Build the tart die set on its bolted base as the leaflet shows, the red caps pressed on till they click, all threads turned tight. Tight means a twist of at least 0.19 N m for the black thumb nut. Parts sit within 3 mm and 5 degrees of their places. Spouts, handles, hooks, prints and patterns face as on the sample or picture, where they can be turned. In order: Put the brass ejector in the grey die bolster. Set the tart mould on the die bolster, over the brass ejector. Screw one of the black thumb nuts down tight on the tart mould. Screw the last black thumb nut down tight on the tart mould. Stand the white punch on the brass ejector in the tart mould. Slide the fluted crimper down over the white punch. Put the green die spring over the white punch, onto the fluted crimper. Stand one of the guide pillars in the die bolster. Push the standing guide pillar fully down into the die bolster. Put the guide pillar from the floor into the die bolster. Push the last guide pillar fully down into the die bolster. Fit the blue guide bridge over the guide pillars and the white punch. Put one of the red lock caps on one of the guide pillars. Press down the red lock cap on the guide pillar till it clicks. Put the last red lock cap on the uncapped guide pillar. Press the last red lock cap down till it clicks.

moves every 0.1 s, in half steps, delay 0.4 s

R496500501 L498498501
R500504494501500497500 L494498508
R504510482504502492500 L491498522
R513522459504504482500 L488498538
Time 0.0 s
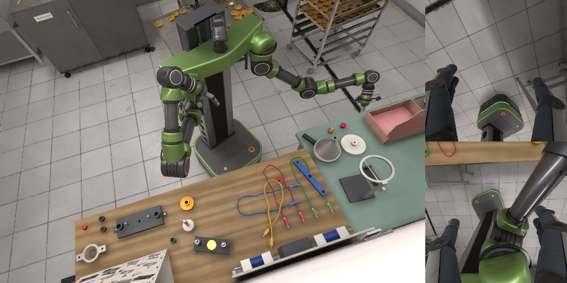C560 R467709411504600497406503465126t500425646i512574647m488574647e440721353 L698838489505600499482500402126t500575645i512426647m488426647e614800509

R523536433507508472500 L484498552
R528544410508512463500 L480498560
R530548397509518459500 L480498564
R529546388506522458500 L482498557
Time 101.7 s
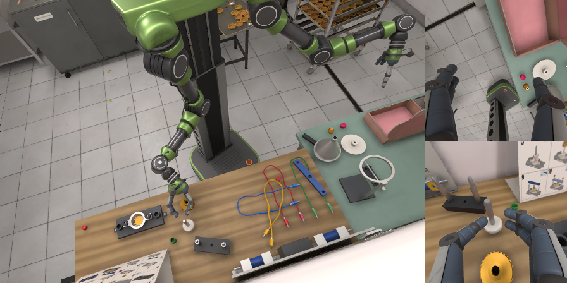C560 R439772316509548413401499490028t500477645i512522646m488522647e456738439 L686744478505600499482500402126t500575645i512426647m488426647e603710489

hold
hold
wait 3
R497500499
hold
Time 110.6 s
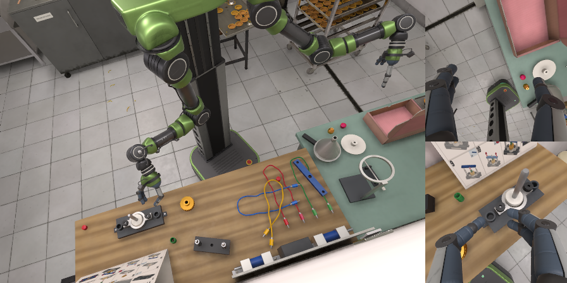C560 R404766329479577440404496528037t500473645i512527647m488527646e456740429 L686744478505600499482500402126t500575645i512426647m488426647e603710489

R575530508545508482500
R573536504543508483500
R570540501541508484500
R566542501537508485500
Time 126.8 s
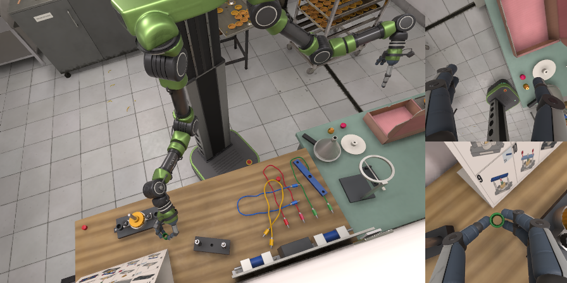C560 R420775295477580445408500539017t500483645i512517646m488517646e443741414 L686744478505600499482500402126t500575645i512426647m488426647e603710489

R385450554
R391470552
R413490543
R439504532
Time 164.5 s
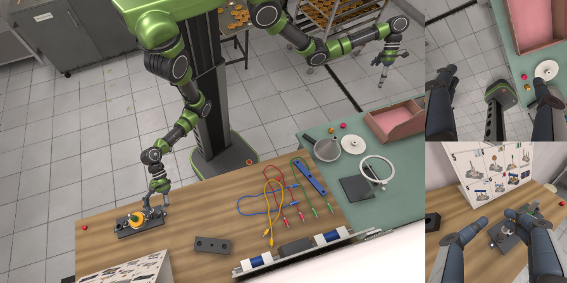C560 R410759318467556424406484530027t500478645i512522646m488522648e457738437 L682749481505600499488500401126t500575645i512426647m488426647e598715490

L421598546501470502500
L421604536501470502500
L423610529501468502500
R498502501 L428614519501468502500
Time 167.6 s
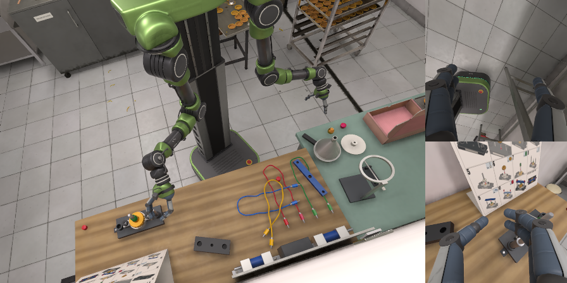C560 R419754308469556424405487529027t500478645i512522646m488521647e451739433 L633828497500600500559500419126t500575645i512426647m488426647e546740487

R585508403497496492500
R585508403497496492500
R585508403497496492500
R585508403499496492500
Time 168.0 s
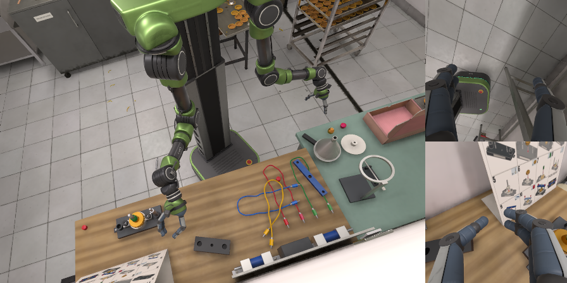C560 R433755291472557423404491528027t500478645i512522646m488521647e445741422 L633828497500600500559500419126t500575645i512426647m488426647e546740487

R581506409499498492500
R571504418497498492500
R555504439
R536502458
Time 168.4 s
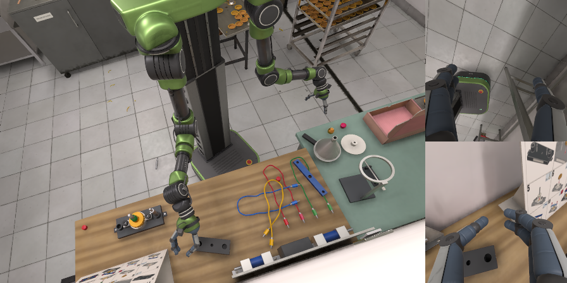C560 R448757274476557421404496526027t500478645i512522646m488521647e444741408 L633828497500600500559500419126t500575645i512426647m488426647e546740487

R520500478
hold
hold
hold
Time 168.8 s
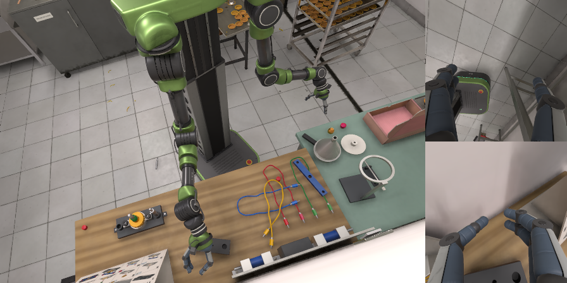C560 R460758260479557421403500526027t500478645i512522646m488521647e447738394 L633828497500600500559500419126t500575645i512426647m488426647e546740487

hold
hold
hold
B498501500
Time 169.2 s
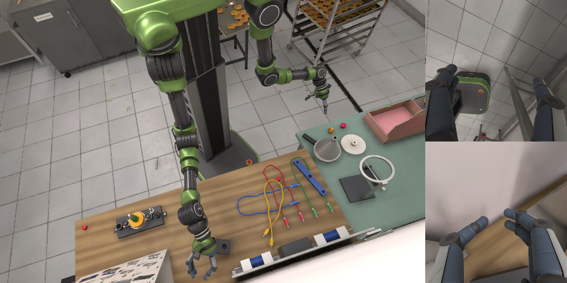C560 R463758257479557420403500525027t500478645i512522646m488521647e447737391 L632828497500600500559500419126t500575645i512426647m488426647e546740487

B493503500
B484505500
B475508500
B466511500
B459514500
B453517500
B447519500
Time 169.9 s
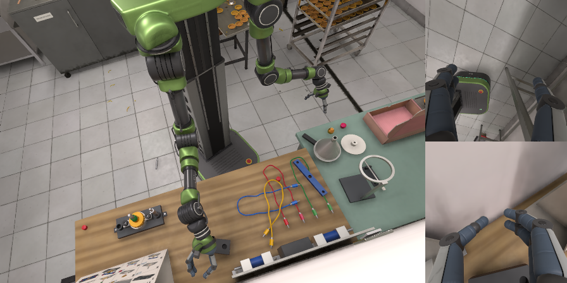C560 R463759259479557421403500525027t500478645i512522646m488521647e447737394 L632828500500600501559500419126t500575645i512426647m488426647e545740490

B442520500
B438521500
B435523500
B433523500
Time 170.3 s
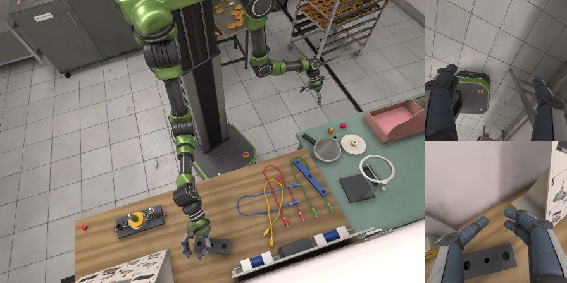C560 R457758276479557420403500525027t500478645i512522646m488521647e441738411 L626828517500600500559500419126t500575645i512426647m488426647e539740506

B432523500
B432523500
B434524500
B437522500
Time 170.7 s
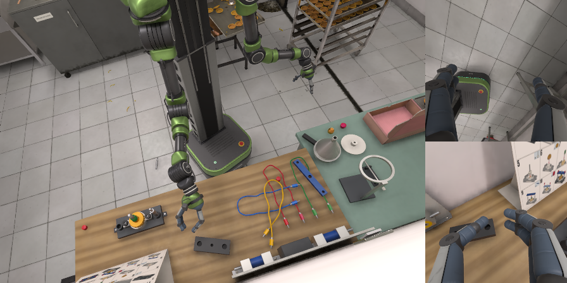C560 R449758302479557420403500525027t500478645i512522646m488521647e433737437 L618828543500600500559500419126t500575645i512426647m488426647e531740532

B440521500
B444519500
B450518500
B457515500
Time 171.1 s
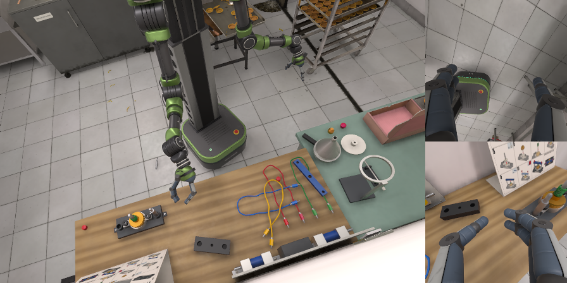C560 R440758331479557420403500525027t500478645i512522646m488521647e424737466 L609828572500600500559500419126t500575645i512426647m488426647e522740561

B464512500
B472509500
B480507500
B488504499
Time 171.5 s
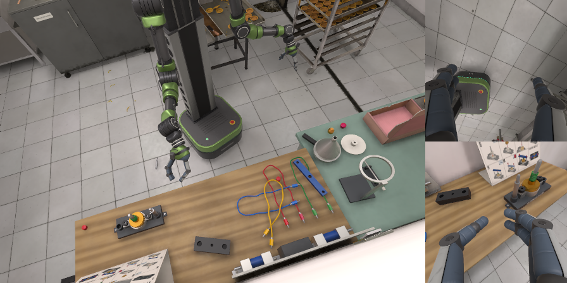C560 R432758356479557420403500525027t500478645i512522646m488521647e417737490 L602828596500600500559500419126t500575645i512426647m488426647e515740585

hold
hold
hold
hold
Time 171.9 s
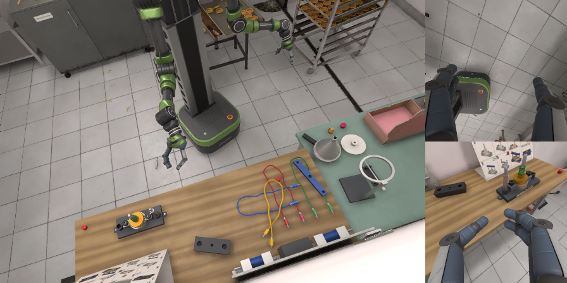C560 R428758369479557420403500525027t500478645i512522646m488521647e413737503 L598828609500600500559500419126t500575645i512426647m488426647e511740598

hold
hold
hold
R498498501499500498500
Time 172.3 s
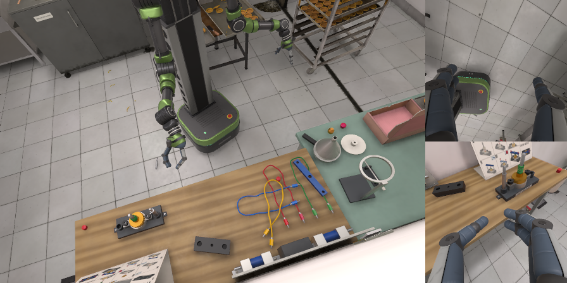C560 R428758369479557420403500525027t500478645i512522646m488521647e412737504 L598828609500600500559500419126t500575645i512426647m488426647e511740599

R495498498498502494500
R490496497496502489500
R486492496492504484500
R480488496490506478500
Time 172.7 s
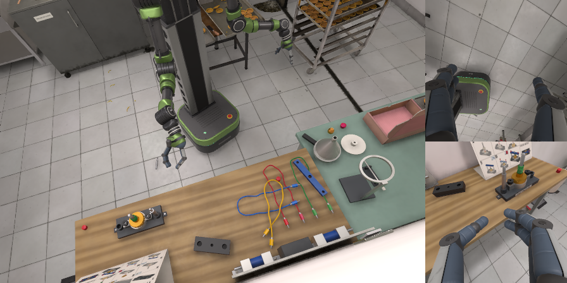C560 R428758370479557420403500525027t500478645i512522646m488521647e412737504 L597828610500600500559500419126t500575645i512426647m488426647e511740599

R473484496488508472500
R463480496487512469500
R452476495483516464500
R439474496482520460500
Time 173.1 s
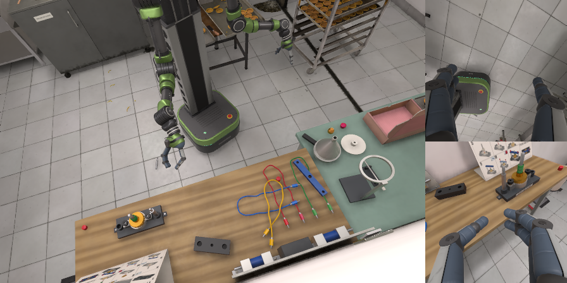C560 R427758369481556420404505526027t500478645i512522646m488521647e412738504 L598828610500600500559500419126t500575645i512426647m488426647e511740599

R425474498480524454500
R410472502480530450500
R393474508480536448500
R378480515481542445500
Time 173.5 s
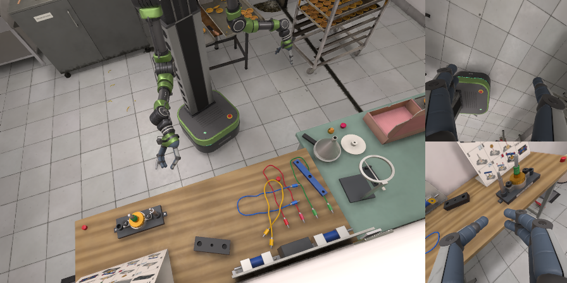C560 R422755368486553417408524531027t500478645i512522646m488521647e410738506 L597828610500600500559500419126t500575645i512426647m488426647e511740599

R364488522483546445500
R352498532484550442500
R344510543487554439500
R337526556491558437500
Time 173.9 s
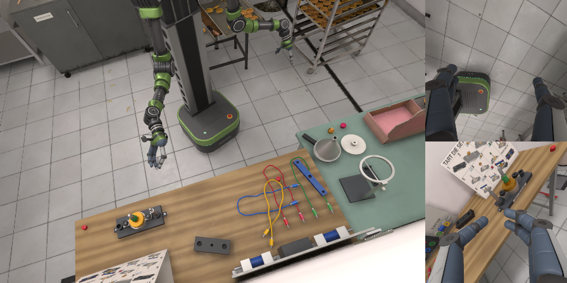C560 R408750368487548413424552540027t500478645i512522646m488521647e408739509 L597828610500600500559500419126t500575645i512426647m488426647e511740599

R334542570495562436500
R331562588501564436500
R328584608507568434500
R317612639515574433500
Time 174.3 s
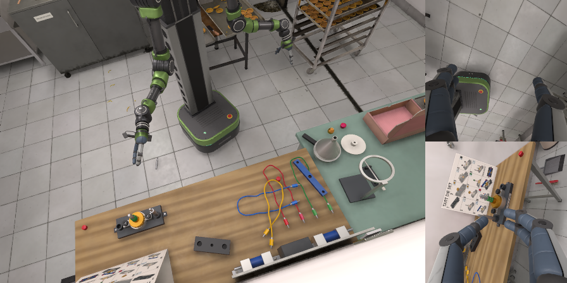C560 R384749372478546414458576550027t500478645i512522646m488521647e406740514 L597828610500600500559500419126t500575645i512426647m488426647e511740599

R310642674524580435500
R317660705533582438500
R341664724540578444500
R370654731540572450500
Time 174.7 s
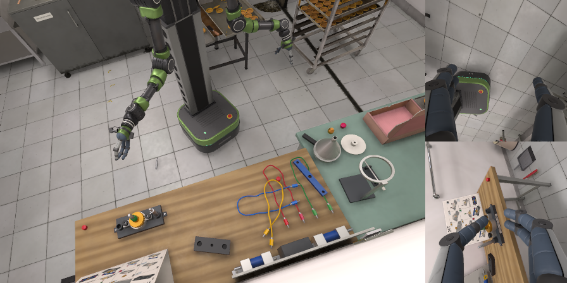C560 R356759385468555423508583556027t500478645i512522646m488521647e405740519 L597828610500600500559500419126t500575645i512426647m488426647e511740599

R402640731539564455500
R433626722538558457500
R459612707534552459500
R481598689531546462500
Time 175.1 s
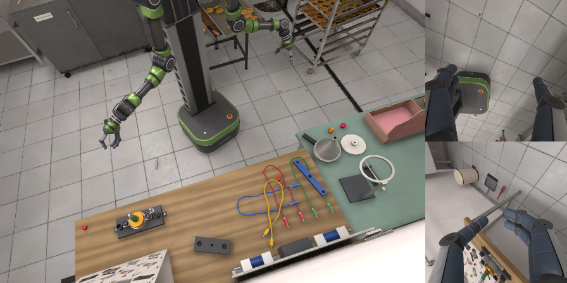C560 R325784416463578449560562551027t500478645i512522646m488521647e405741524 L597828610500600500559500419126t500575645i512426647m488426647e511740599

R499584668526542466500
R510570645521536468500
R518558621517530471500
R519546599513524476500
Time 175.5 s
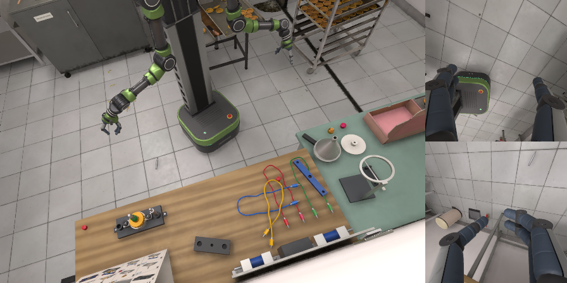C560 R312807454474594479588533535027t500478645i512522646m488521647e406741527 L597828610500600500559500419126t500575645i512426647m488426647e511740599

R520534576511518482500
R516524554508512487500
R509512531505508490500
hold
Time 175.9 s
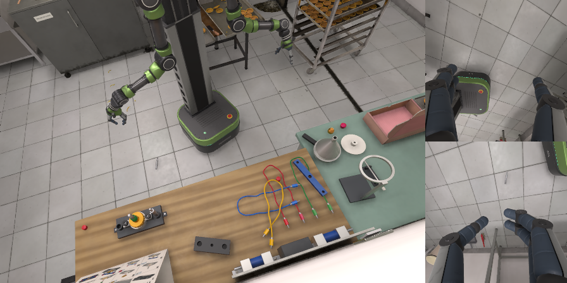C560 R313820480490599494598511518027t500478645i512522646m488521647e407741528 L597828610500600500559500419126t500575645i512426647m488426647e511740599

R499500504
hold
hold
Rt500496500i500503500m500504500 L500484500502502495500
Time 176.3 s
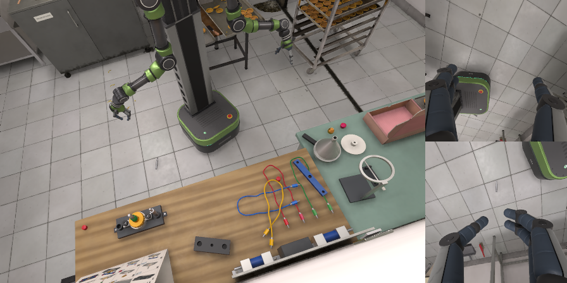C560 R316825490499600499600501510027t500478645i512522646m488521647e407741529 L597828610500600500559500419126t500575645i512426647m488426647e511740599

L498464501505506490500
Ri500503500 L497430499509510482500
L496400499512514475500
L495380498517516469500
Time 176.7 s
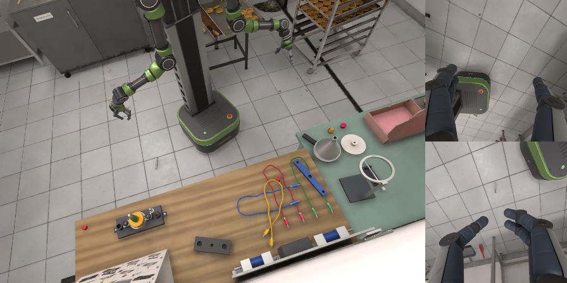C560 R316825491500600500600500509027t500478645i512522646m488521647e407741529 L597828610500600500559500419126t500575645i512426647m488426647e511740599

L493370498518518466500
L496366499518520466500
L496364499518520466500
L496364501519520464500
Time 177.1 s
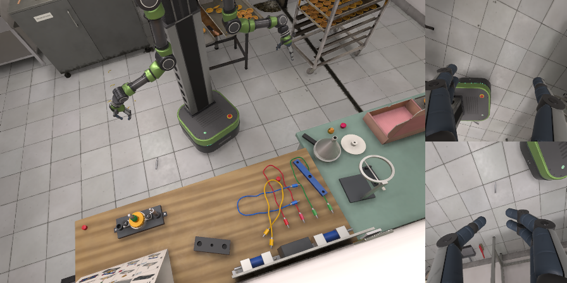C560 R316825491500600500600500509034t500474645i512525646m488525647e407741529 L598816610511599505554498416126t500575645i512426647m488426647e503741597

L496366501519520464500
L498376501516518467500
L498390501515516471500
L498418501512512479500
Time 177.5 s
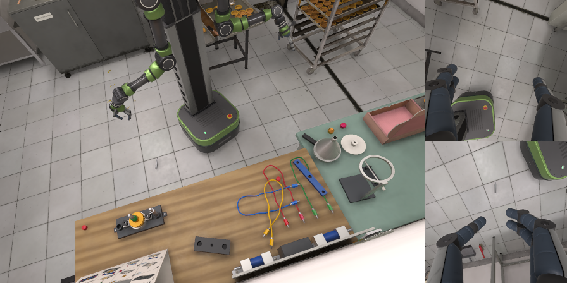C560 R316825491500600500600500509034t500474645i512525646m488525647e407741529 L597794609532594513544498410126t500575645i512426647m488426647e491741593

L498444501507508485500
L500470500504504492500
hold
hold
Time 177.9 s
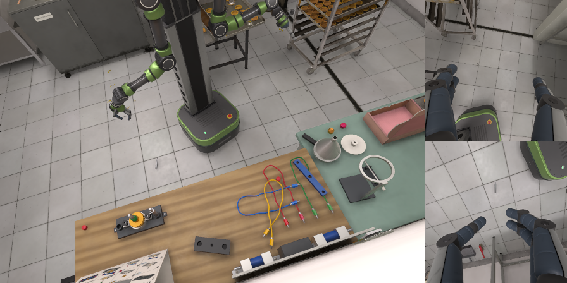C560 R316825491500600500600500509034t500474645i512525646m488525647e407741529 L597773610550585517534499406126t500575645i512426647m488426647e483740590

hold
hold
hold
hold
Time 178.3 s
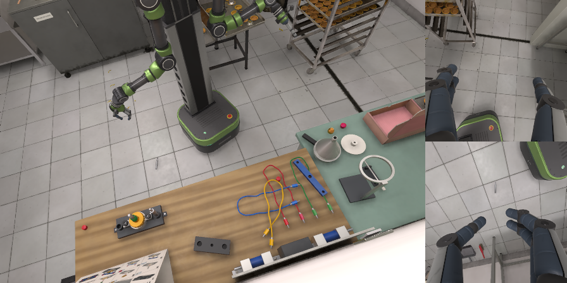C560 R316825491500600500600500509034t500474645i512525646m488525647e407741529 L597768609554582518532500405126t500575645i512426647m488426647e481739589

R503500501
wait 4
R500502500 L498504501
R500508500e500510500 L498510501e500510500
R498516501e500518500 L501518502e500518500
R500526500e503528501 L501526502e502528499
R501534502e503536501 L501532502e500536500
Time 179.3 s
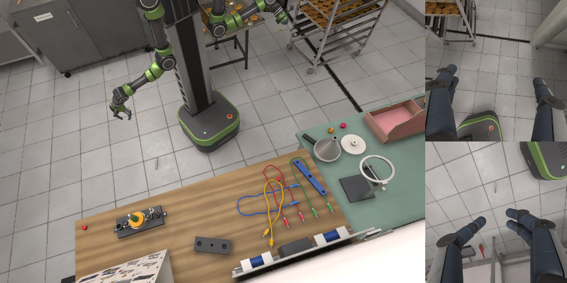C560 R317825491500600500600500509034t500474645i512525646m488525647e407741529 L597768609554582518532500405126t500575645i512426647m488426647e481739589

R501542502e503544501 L500542500e500544500
R501550502e500550500 L500550500e500550500
R500556500e500552500 L500558500e500552500
R500564500e497554499 L501564502e497552499
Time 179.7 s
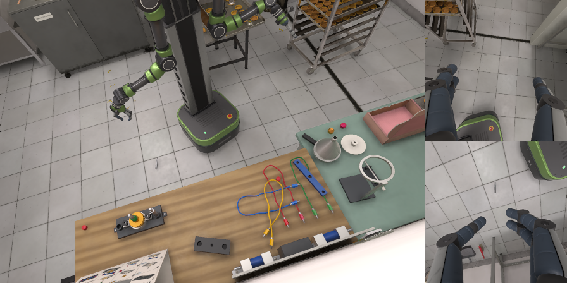C560 R316828491500600500600500509034t500474645i512525646m488525647e407743529 L597770610554582518532500405126t500575645i512426647m488426647e481742589

R500562500e497554499 L501562502e497554499
R500560500e497554499 L501560502e497554499
R500554500e500554500 L500556500e500554500
R500552500e501554502 L500554500e500554500
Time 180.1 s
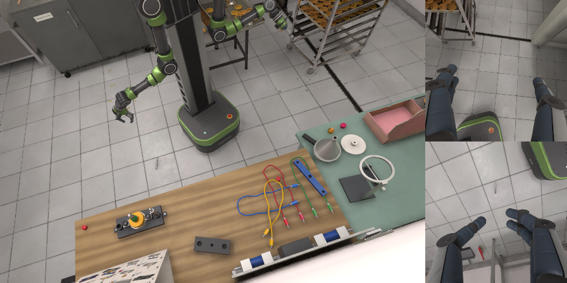C560 R317836491500600500600500509034t500474645i512525646m488525647e407751529 L597778609554582518532500405126t500575645i512426647m488426647e481749589

R500552500e503554501 L500554500e500554500
R501554502e503554501 L500554500e500554500
R501554502e500554500 L501554502e500554500
R501552502e500554500 L501552502e500554500
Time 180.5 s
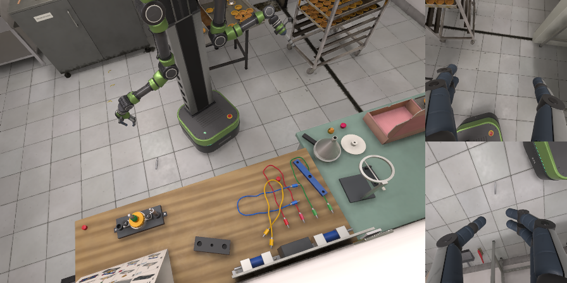C560 R316846491500600500600500509034t500474645i512525646m488525647e407760528 L597789610554582518532500405126t500575645i512426647m488426647e481758589

R500554500e500554500 L501554502e500554500
R500552500e500554500 L500554500e500554500
R500552500e500554500 L500552500e500554500
R498554501e500554500 L498554501e500554500
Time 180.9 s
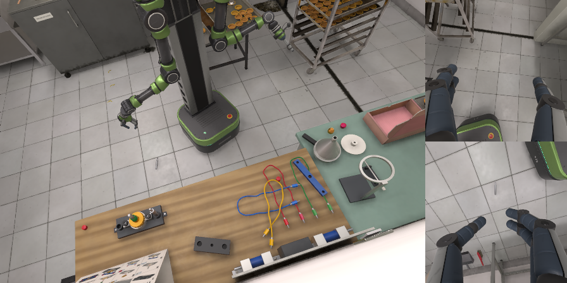C560 R317855491500600500600500509034t500474645i512525646m488525647e407769529 L597798609554582518532500405126t500575645i512426647m488426647e481767589

R500554500e500554500 L499554503e500554500
R500554500e500554500 L501554502e500554500
R500550500e503554501 L500552500e500554500
R501554502e500554500 L500556500e500554500
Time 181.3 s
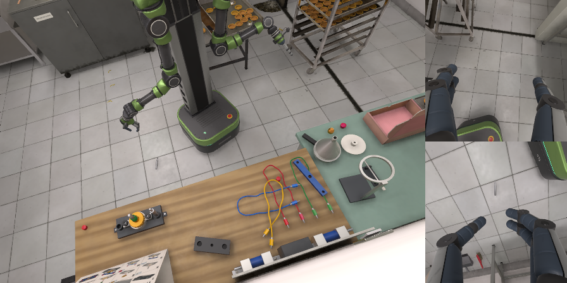C560 R317864491500600500600500509034t500474645i512525646m488525647e407778529 L597807609554582518532500405126t500575645i512426647m488426647e481776589

R501554502e500554500 L500556500e500554500
R501554502e500554500 L500554500e500554500
R498552501e500554500 L501552502e500554500
R500554500e500554500 L501554502e500554500
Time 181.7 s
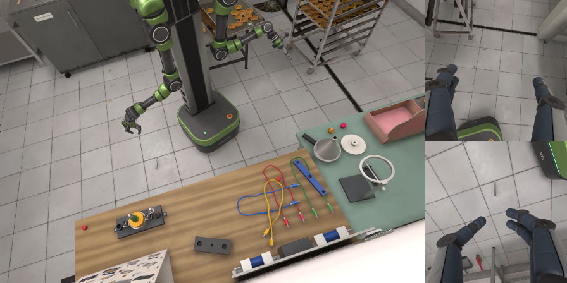C560 R316873491500600500600500509034t500474645i512525646m488525647e407787528 L597816610554582518532500405126t500575645i512426647m488426647e481785589

R500552500e500554500 L501554502e500554500
R500552500e503554501 L500552500e500554500
R500552500e503554501 L500552500e500554500
R500554500e500554500 L500554500e500554500
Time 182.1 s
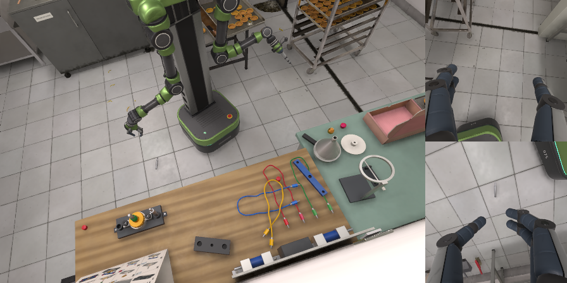C560 R317882491500600500600500509034t500474645i512525646m488525647e407796529 L597825609554582518532500405126t500575645i512426647m488426647e481794589

R500552500e500554500 L500554500e500554500
R500552500e500554500 L500554500e500554500
R500552500e503554501 L500552500e500554500
R501556502e500554500 L501554502e500554500
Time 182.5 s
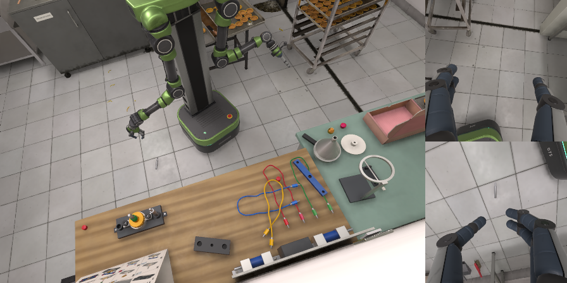C560 R316891491500600500600500509034t500474645i512525646m488525647e407805529 L597834609554582518532500405126t500575645i512426647m488426647e481803589

R501554502e500554500 L501554502e500554500
R501554502e500554500 L501554502e500554500
R500552500e500554500 L500552500e500554500
R500552500e500554500 L500554500e500554500
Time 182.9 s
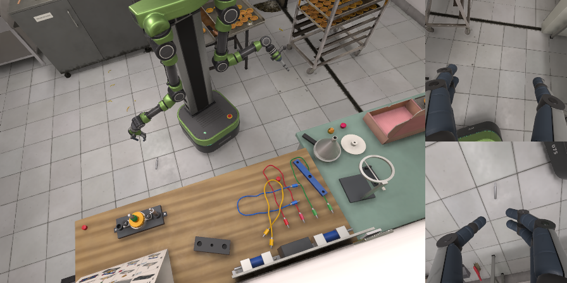C560 R316900491500600500600500509034t500474645i512525646m488525647e407814528 L597843609554582518532500405126t500575645i512426647m488426647e481812589

R500552500e500554500 L500552500e500554500
R500552500e500554500 L500554500e500554500
R500552500e500554500 L500552500e500554500
R500548500e503554501 L501548502e500554500
